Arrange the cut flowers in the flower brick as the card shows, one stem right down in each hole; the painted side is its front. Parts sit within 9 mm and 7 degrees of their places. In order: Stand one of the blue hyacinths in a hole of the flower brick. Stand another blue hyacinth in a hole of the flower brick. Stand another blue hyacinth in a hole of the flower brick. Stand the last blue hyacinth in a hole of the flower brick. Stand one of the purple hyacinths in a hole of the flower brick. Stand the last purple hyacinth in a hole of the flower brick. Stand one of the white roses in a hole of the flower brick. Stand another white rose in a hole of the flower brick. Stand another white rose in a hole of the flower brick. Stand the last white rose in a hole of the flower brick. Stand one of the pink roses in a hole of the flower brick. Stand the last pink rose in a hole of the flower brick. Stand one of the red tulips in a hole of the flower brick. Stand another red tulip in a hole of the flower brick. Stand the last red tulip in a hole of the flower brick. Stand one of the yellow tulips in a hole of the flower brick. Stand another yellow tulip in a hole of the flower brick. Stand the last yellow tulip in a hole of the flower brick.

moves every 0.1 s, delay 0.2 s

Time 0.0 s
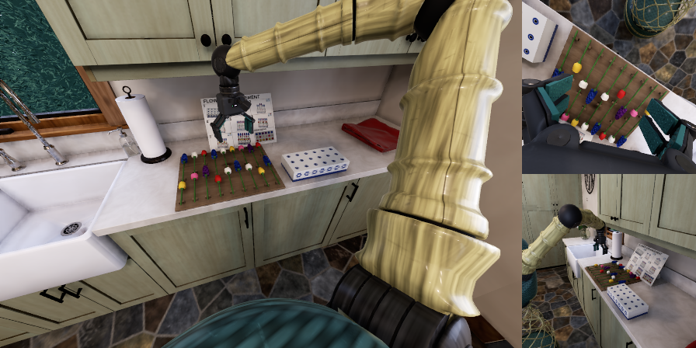C540 R475580395500600500416500446112e582494348

hold
B501500495
B504500483
R500500500 B508500468
R502500501 B511500453
B513499441
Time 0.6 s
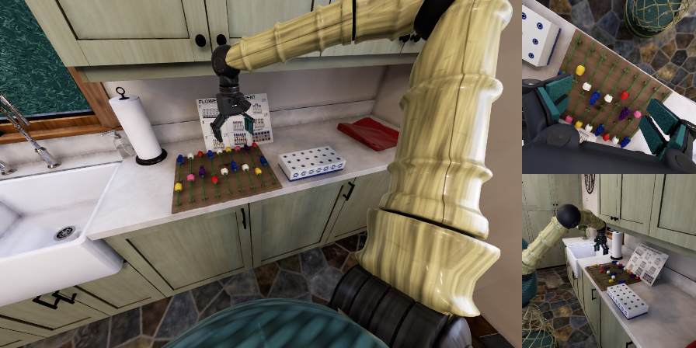C540 R475580395500600500416500446112e582494348

R502499499 B515499434
B516499433
B515499435
R499500500 B514499440
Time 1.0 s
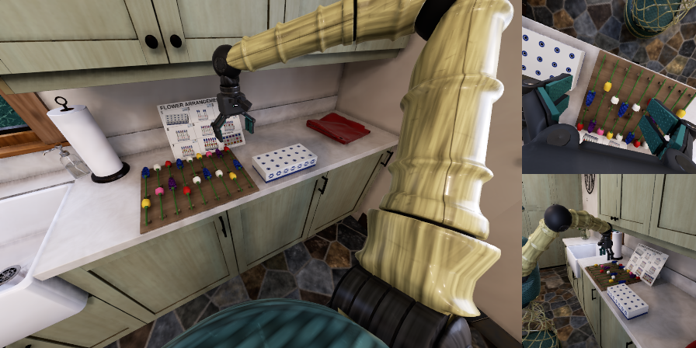C540 R475580395500600500416500446112e579494349

B512499450
B508500464
R498500499 B504500481
R497499498
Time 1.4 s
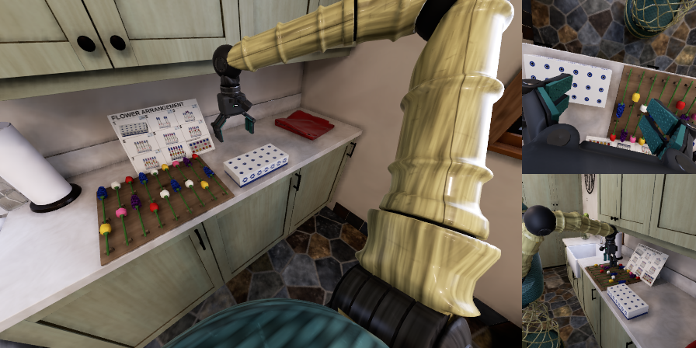C540 R475580395500600500416500446112e582494347

R496499498
R498500499
R500500500
hold
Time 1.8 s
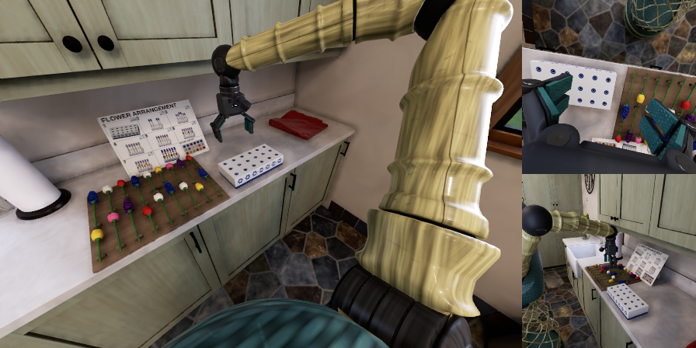C540 R475580395500600500416500446112e582494348

hold
hold
R500498499
R500495500e500495500
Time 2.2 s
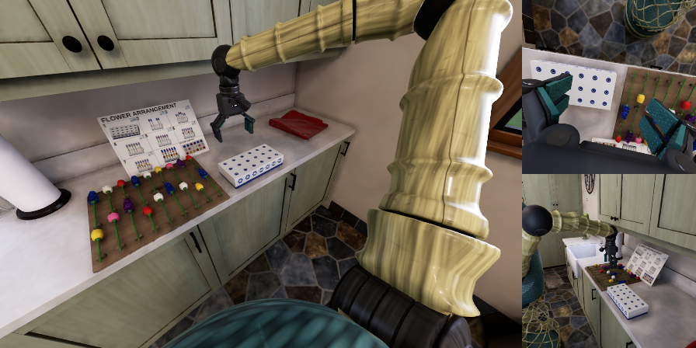C540 R475580395500600500416500446112e582494348

R500489500e500489501
R499483499e500483501
R499479499e500479500
R499475499e499477499
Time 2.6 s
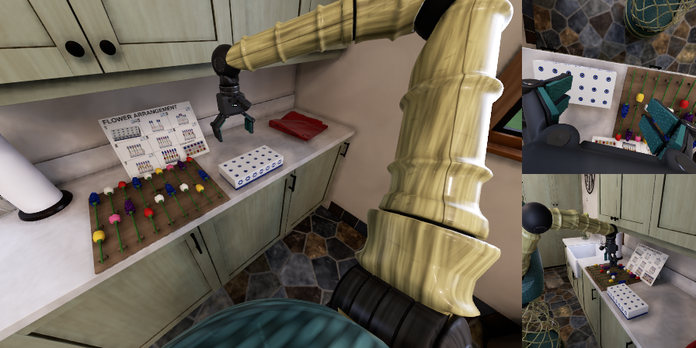C540 R475580395500600500416500446112e582494348

R500473500e500477498
R500476500e500478499
R499479499e500479500
R499479499e500479500
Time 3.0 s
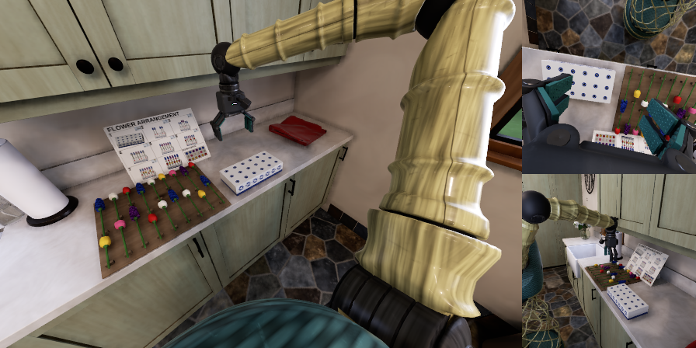C540 R475578395500600500416500446112e582493347

R500479500e500479500
R500478500e500479500
R499478499e500479500
R499479499e500479500
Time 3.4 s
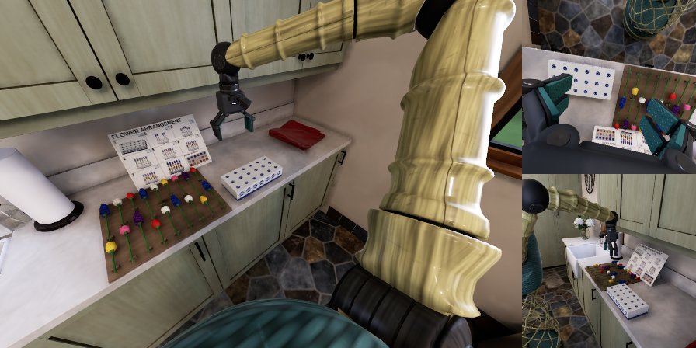C540 R475578395500600500416500446112e582493347

R500479500e500479500
R500479500e500479500
R500479499e500479500
R499479499e500479500
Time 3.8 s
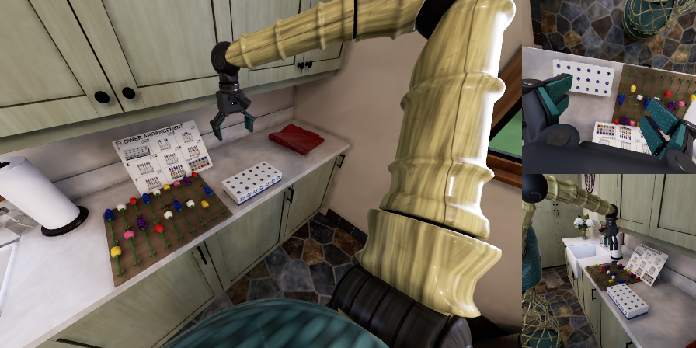C540 R475578395500600500416500446112e582493347

R499480500e500479500
R499480500e500479500
R500480499e500480500
R500483499e500481501
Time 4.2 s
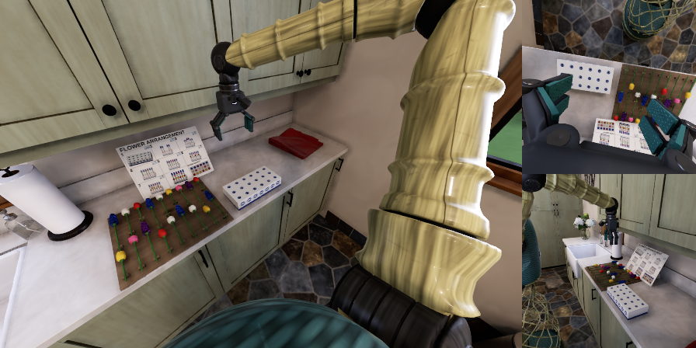C540 R474579395500600500416500446112e582493347

R500488499e500484502
R499494500e500491501
hold
R500499500
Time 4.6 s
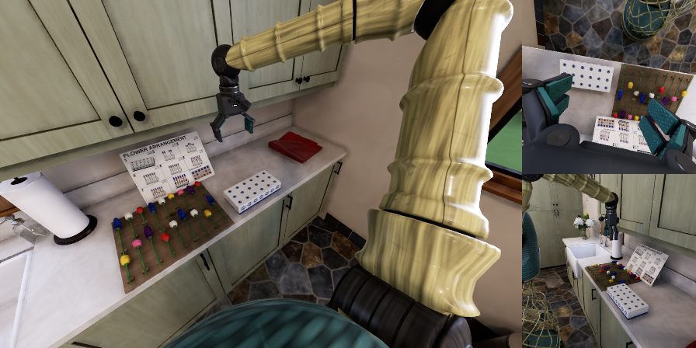C540 R474580395500600500416500446112e582494348

hold
hold
hold
R499500499
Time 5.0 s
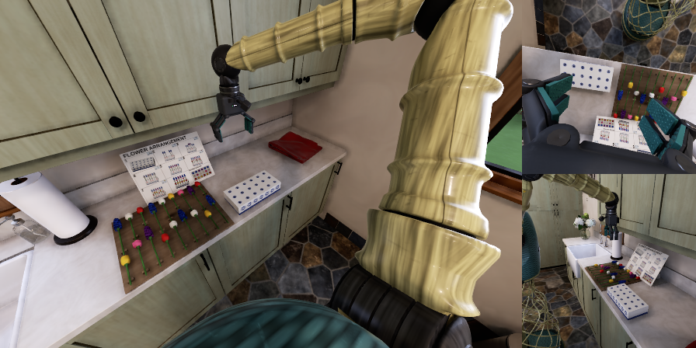C540 R475580395500600500416500446112e582493348

R497502498499501501500
R493504496498501503500
R489507494498502504500
R484511492497503506500
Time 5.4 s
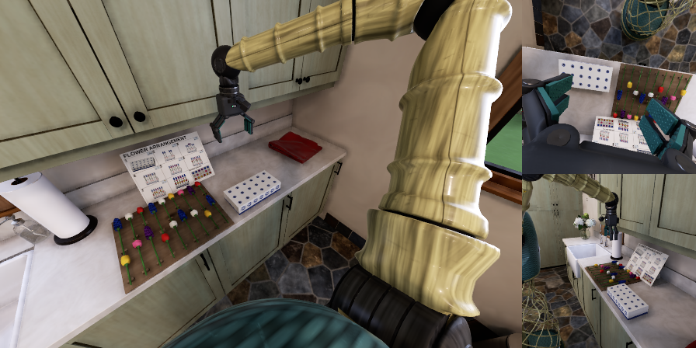C540 R473581394498600498415498447112e582494348

R480513490495504508500
R476514487494505510500
R473516485493507511500e497508509
R471517483491509512500e497509510
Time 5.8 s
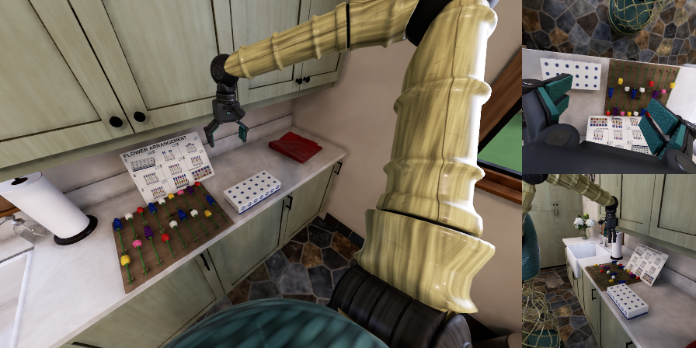C540 R465587390487599492413485453112e581497351

R467517482490510514500e498512511
R465517481489511515500
R464515481488513515500
R464514481486516515500
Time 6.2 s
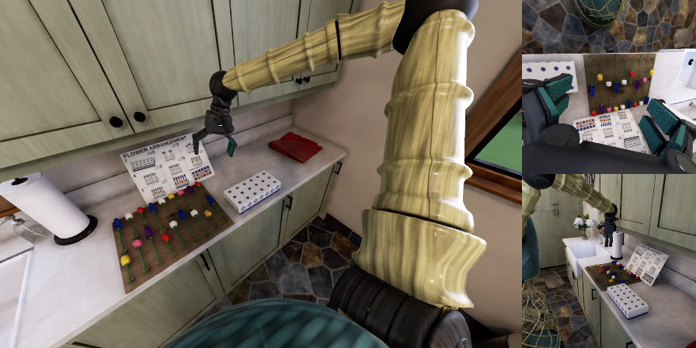C540 R451594382467593482412463470112e578501356

R463513483485518515500
R463511485484519516500e499520515
R465511487483521515500
R468511491481523514500
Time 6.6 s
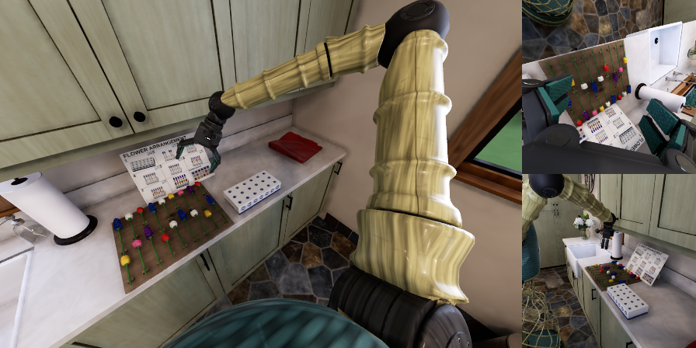C540 R435600375443578475419442503112e576509362

R471511495480525513500
R475512500480526512500
R479514504480527510500
R484516507480528509500
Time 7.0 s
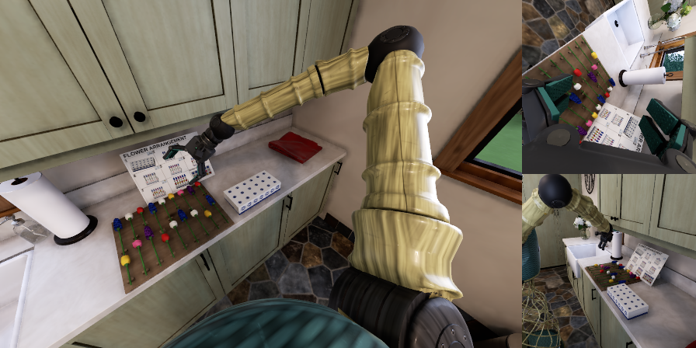C540 R421606373420557481443437553112e575519369

R489519509480528507500
R495523512480529505500
R500526514481529504500
R505529514482529503500e501528511
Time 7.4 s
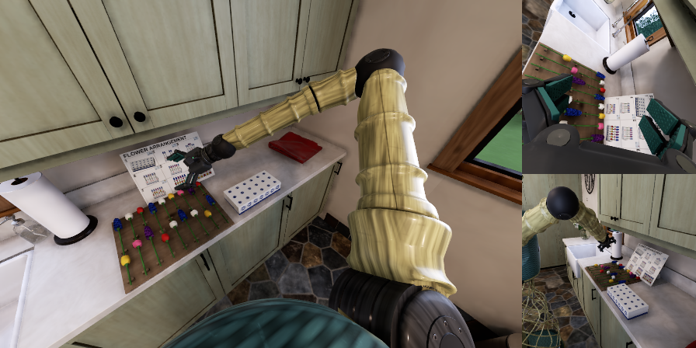C540 R417614376412548499473453584112e574529374

R510533513482529501500e502528511
R516535512483528499500e502526509
R519536510485526498500e502524508
R522537508486525497500e501522507
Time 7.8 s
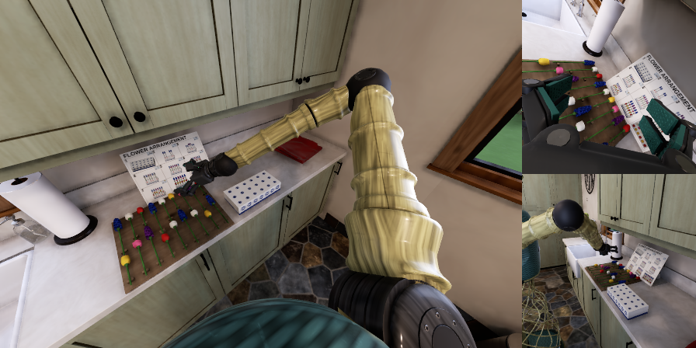C540 R421628382416550523513477597112e574540379

R525536505487524496500e501521506
R526534502488523495500e500518505
R527532499490521495500e499516504
R526529497491519494500e499515504
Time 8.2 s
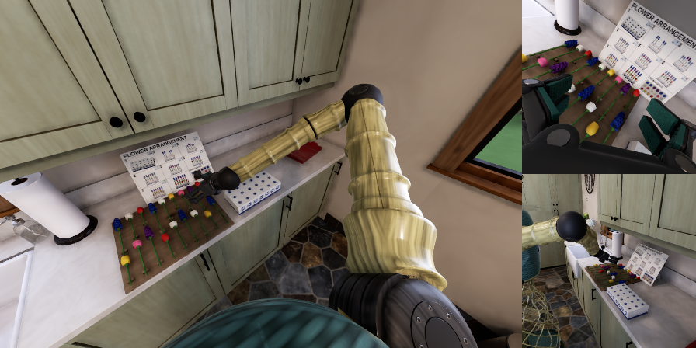C540 R431643385431560539546495589112e575549381

R525526497492517494500e499513503
R524523496493515495500e499511502
R522520495495512495500e500510502
R519516495496510495500e500508502
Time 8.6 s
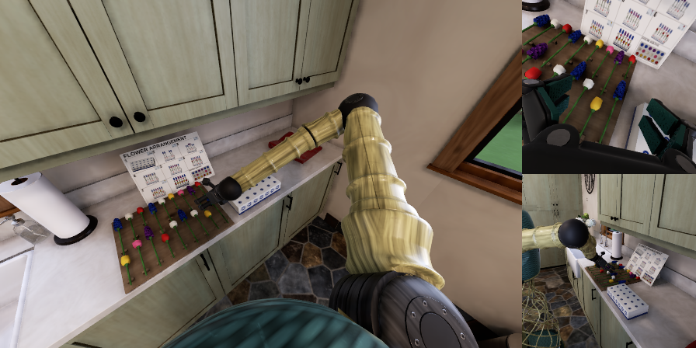C540 R443655384447570547567501574112e575555383

R515513496497508496500e498507501
R510509496498506497500e498505501
R506505497498504498500e500502501
R503502498e499502500
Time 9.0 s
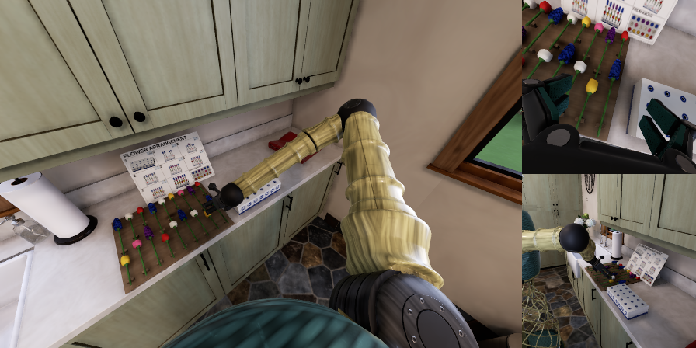C540 R450661382457575550576500565112e576559383

R501500499500501499500
hold
R499499500
R499500500
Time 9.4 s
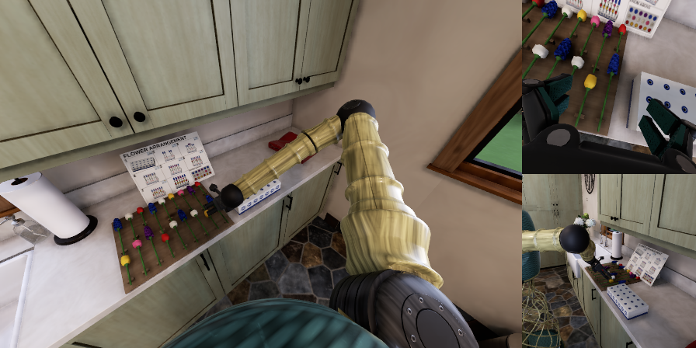C540 R451661382459576550577500564112e575559383

R499501500499500499493
R499502501497500498500
R497503503495500496474
R496506504491500493500
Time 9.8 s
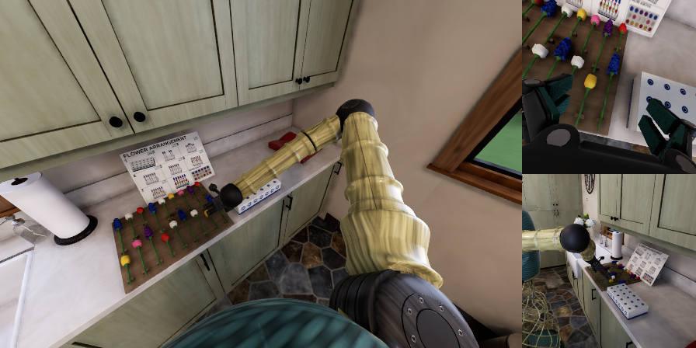C540 R450662382460578548577500564105e574558383

R495508505488500490467
R495508506487500489500
R495509506486500488466
R495508506486500488500
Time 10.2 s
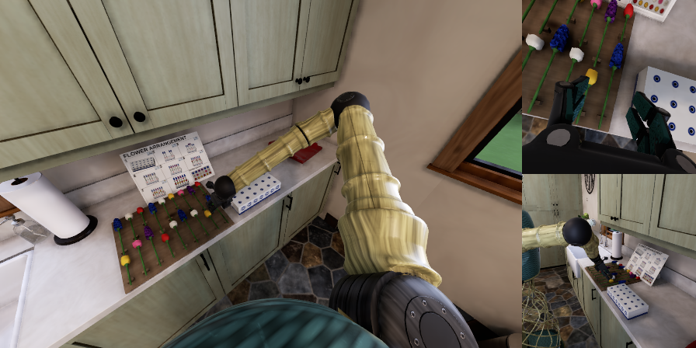C540 R449665384471589535577500564062e566551384

R494509506486500488500
R494509506486500489500
R495509506486500489500
R496509506486500488500
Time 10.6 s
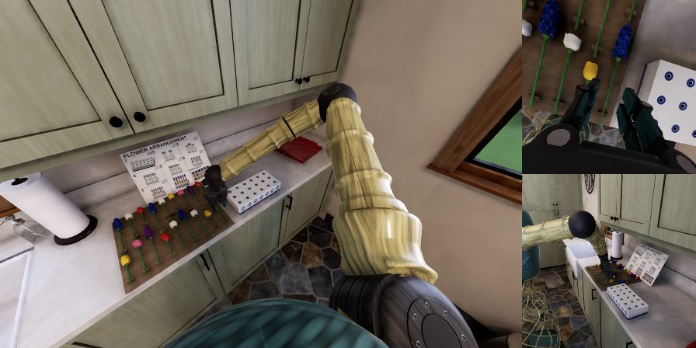C540 R446669387488598515577500564040e555548384

R495508505487500489500
R495507504489500491500
R496505503492500493500
R498503502495500495500
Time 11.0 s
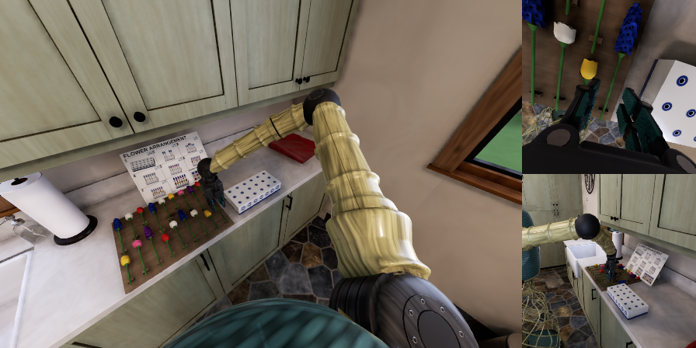C540 R444673389504600495577500564040e545553386

R499501501497500498500
hold
hold
hold
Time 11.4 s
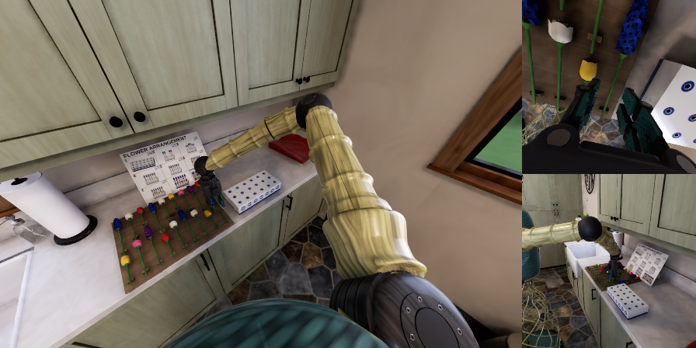C540 R444674390508599490577501564040e542555386

R502507499500500499482
R503515499
R503520500
R502521500
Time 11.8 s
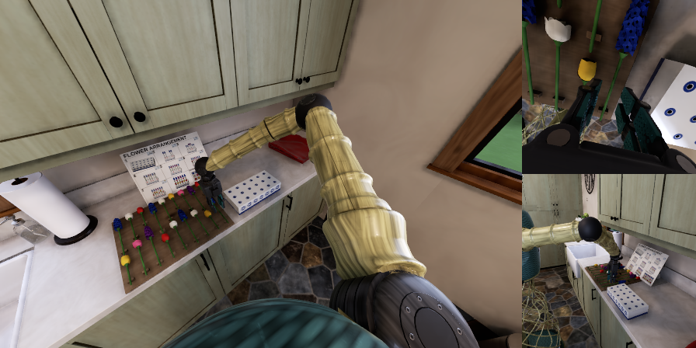C540 R444677390509599490577500564022e542556387

R501518500
R500513499
R500506499
hold
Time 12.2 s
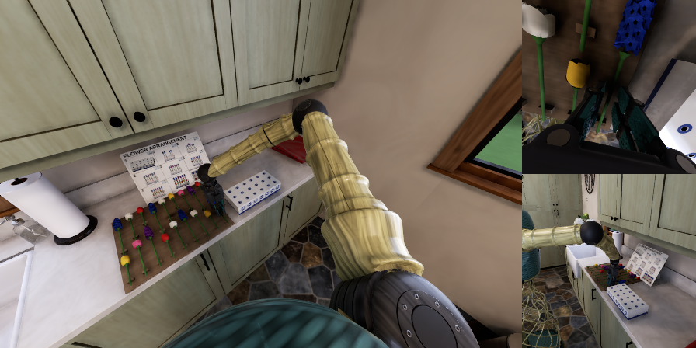C540 R445685390509599490577500564022e540561387

hold
R500499500500500500478
hold
hold
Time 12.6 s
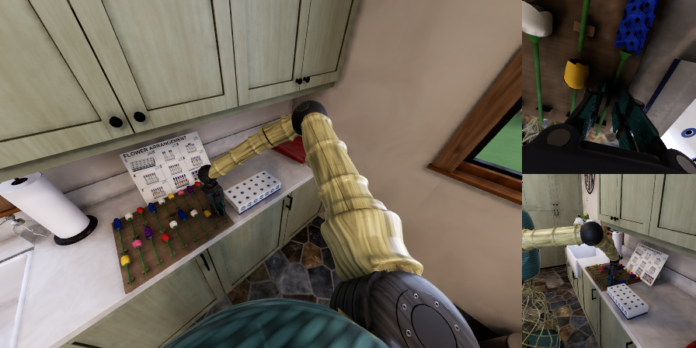C540 R445686390509599490577500564019e540561387

hold
hold
R499497500501500501500
R500492499502500502500
R501480498506500505500
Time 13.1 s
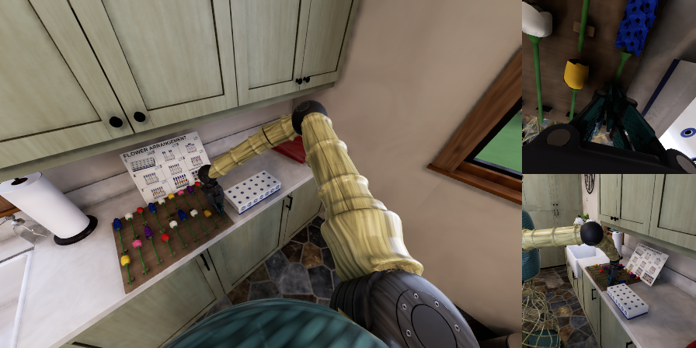C540 R445685390508599490577500564005e540560387

R501468498511500509500
R502465497513500511500e529474494
R502470496512500510500
R501483498507500506500
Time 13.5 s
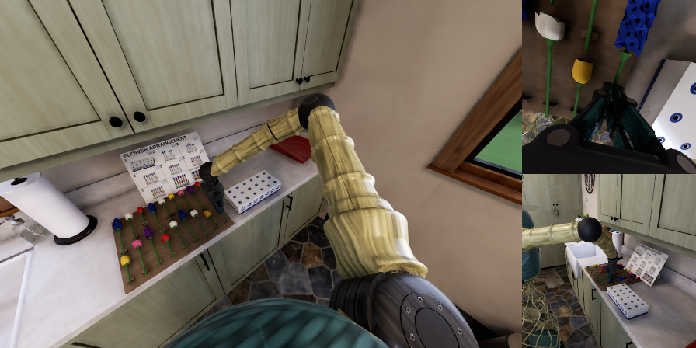C540 R445675390498600502577500564005e549551385

hold
hold
hold
R502497502502500502500
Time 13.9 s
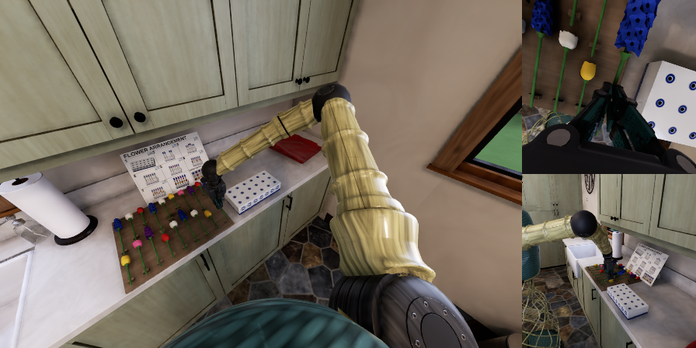C540 R446670389491599510577500564005e553548384

R506493507505500504500
R511488515508500506500
R516484523511500509500
R520481526513500511500
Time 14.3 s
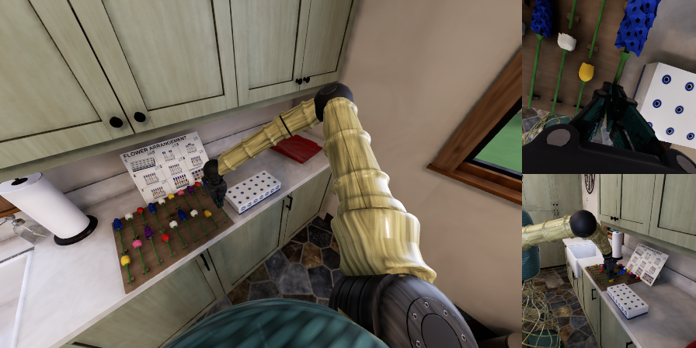C540 R448668391487598515577500564005e559546384

R523481527514500512500
R524482529515500512500
R524484530515500512500
R526486530515500512500
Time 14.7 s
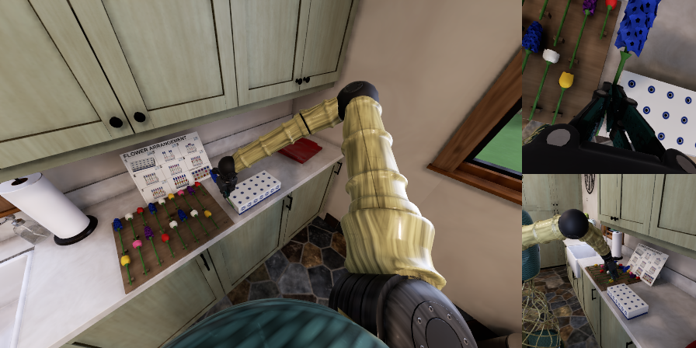C540 R456660403471590534577500564005e579547380

R528487531515500512500e557529484
R530489532515500512500e555534482
R531491533515500512500e552536480
R532493535515500512500
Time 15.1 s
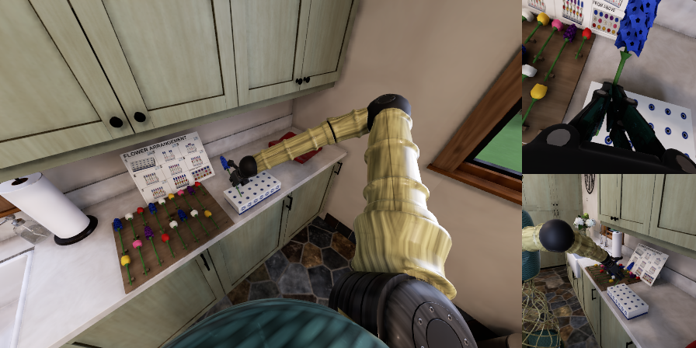C540 R470653419455571554577500564005e603558373

R534495536515500513500
R535497536515500513500
R536499536515500512500
R534501534514501511500
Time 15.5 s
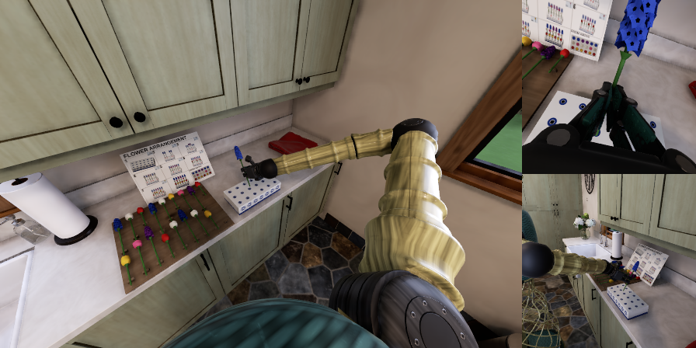C540 R482651432445552565577500564005e622573363

R531502531513501511500
R528503528512500510500
R527505526511500509500
R522506522509500508500
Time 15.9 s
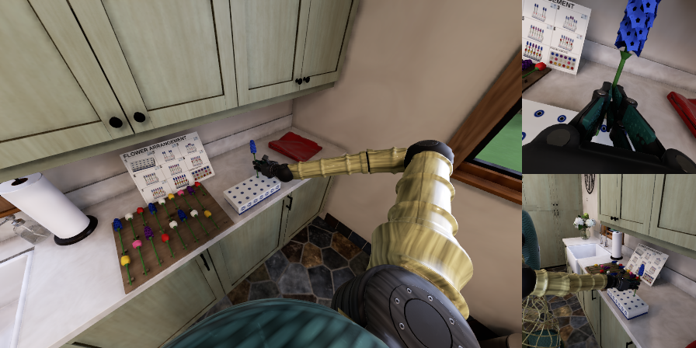C540 R497651447439529574577500564005e631584356

R514505515507500505500
R507502507504500503500
R502500502
hold
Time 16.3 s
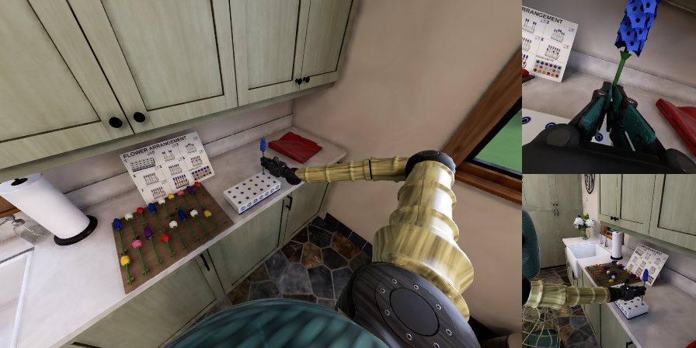C540 R505653455436513576577500564005e632589354

hold
hold
hold
R500504500
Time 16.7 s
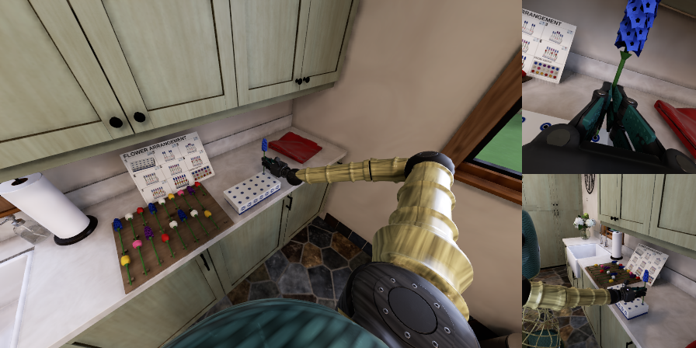C540 R505653455436513576577500564005e632589355

R499508500
R498511500
R499514500
R499518500
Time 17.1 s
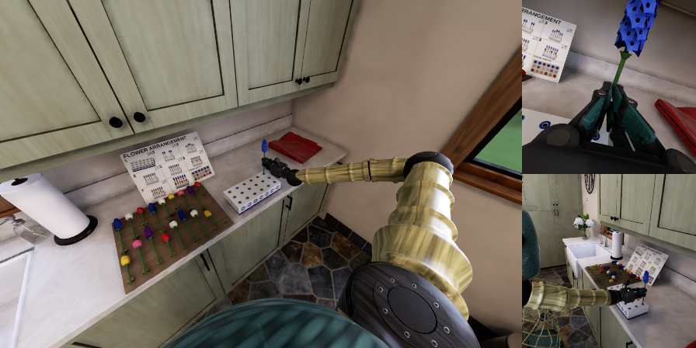C540 R505656456436513576577500564005e631590356

R500521499
R500520499
R499516499
R499509499
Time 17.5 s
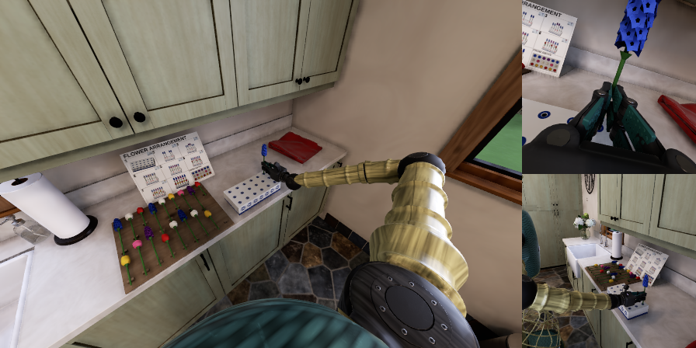C540 R505664456436513576577500564005e628592358

hold
hold
hold
hold
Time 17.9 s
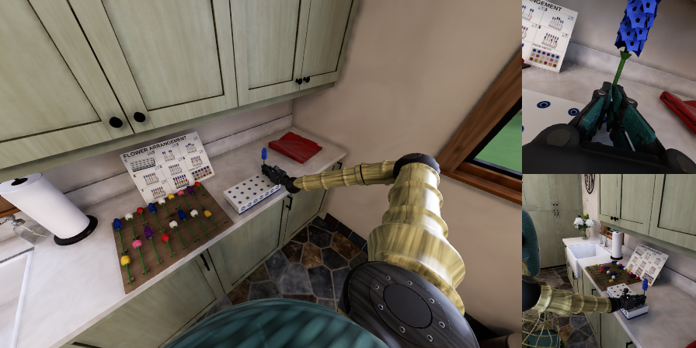C540 R505668456436513576577500564005e627593359

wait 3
R499499499500500500520
hold
hold
R500499500
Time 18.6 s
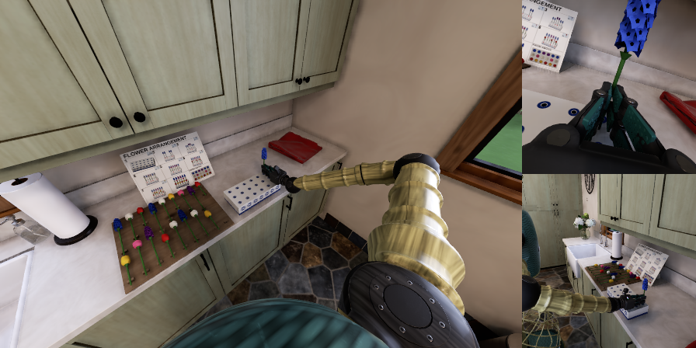C540 R505667456436513576577500564022e627593359

R502499497
R507499491
R508497480499500498500
R506493466496500496500
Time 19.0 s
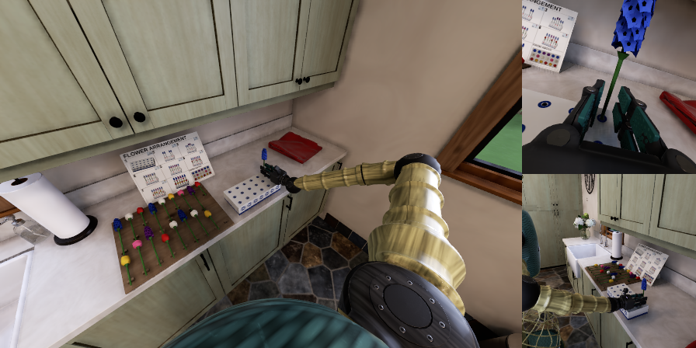C540 R507667454436513576577500564026e629593357

R500489458493501494500
R491486456491500493500
R483485457490499492500
R478487460489500491500
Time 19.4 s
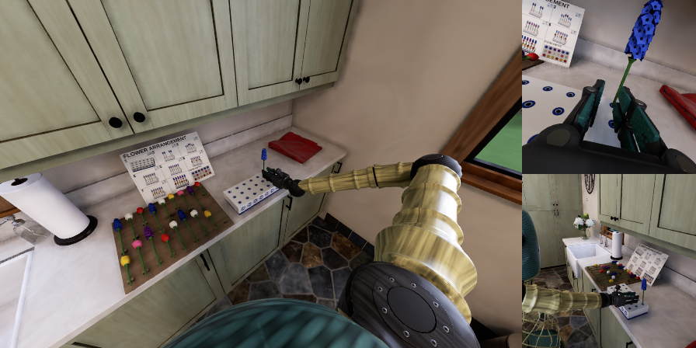C540 R506663436439527574577500563026e636588350

R475489461488500490503
R472493461487499489500
R466496460486499488504e480489520
R460500462485500488500
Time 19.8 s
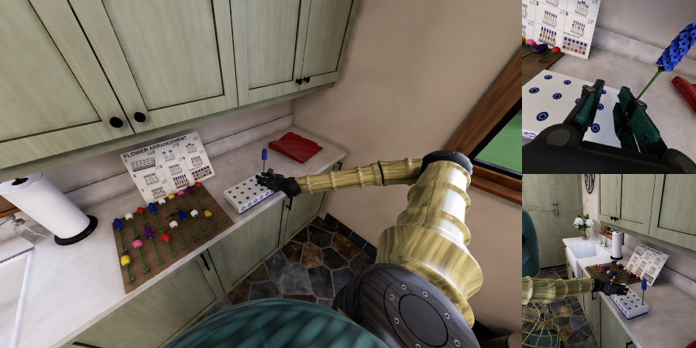C540 R497659421444546568577500564029e636583351

R456504465484500487503
R453507468485500487500
R452509470485500487504
R452509471485500487500
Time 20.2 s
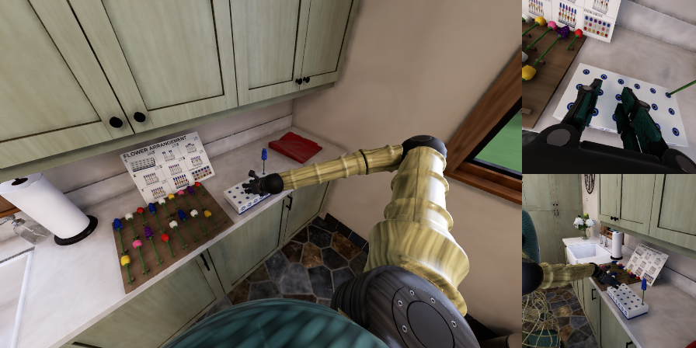C540 R477661403456572554577500564037e618576366

R452509471485500487500e429479534
R453510471485500488500
R454509472485500488500
R455508473486500488500
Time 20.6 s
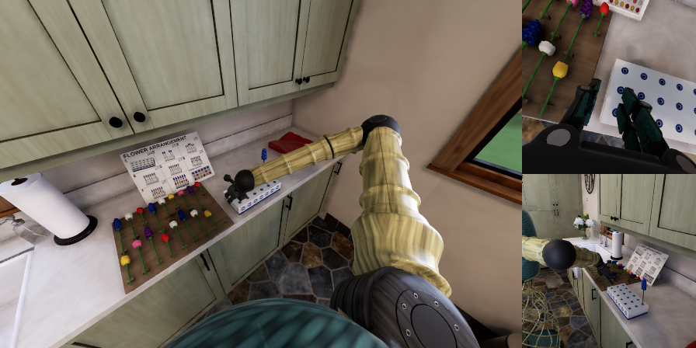C540 R460665393468587538577500564038e588567381

R456508473486500489503e433493514
R457508473487500489503e436498510
R458508474487500489500
R458509474486500489500
